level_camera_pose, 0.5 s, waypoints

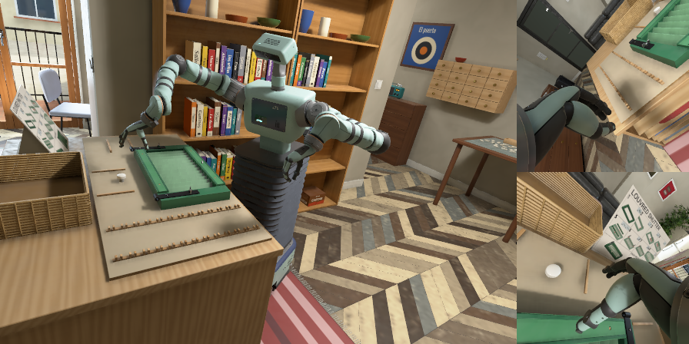R -437 472 1165, -1 100 0, -100 -1 -2, 81, tips 13 -11 103, 20 89 104, 5 89 105. L 164 407 908, 0 100 -1, 82 1 58, 12, tips 12 -27 104, 20 -51 105, 6 -52 105. Base. Camera 600, 5 40 91, 99 -13 0
R391618541499600500400499498081t500500500i500500500m500500500 L541602477500600499582501558012t500500500i500500500m500500500 B500500500

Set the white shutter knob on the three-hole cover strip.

R390619540499600500400499498081 L540603476500600500582500558012
